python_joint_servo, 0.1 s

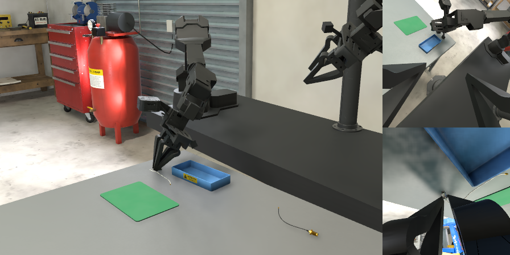R joints 59 47 60 -34 69 88, 450 -37 866, 52 -17 -84, 31 95 0, 8. L joints 46 -40 129 20 48 168, 224 222 1089, 28 -67 -69, -81 -55 20, 66. Camera 894 796 1250, -52 -80 -30, -83 56 -3
right.servo_j([1.024, 0.814, 1.047, -0.602, 1.201, 1.543])
right.gripper.move(0.008)
left.servo_j([0.811, -0.691, 2.259, 0.353, 0.831, 2.927])
left.gripper.move(0.066)

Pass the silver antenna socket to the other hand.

right.servo_j([1.020, 0.805, 1.023, -0.557, 1.222, 1.530])
right.gripper.move(0.000)
left.servo_j([0.813, -0.659, 2.230, 0.340, 0.822, 2.914])
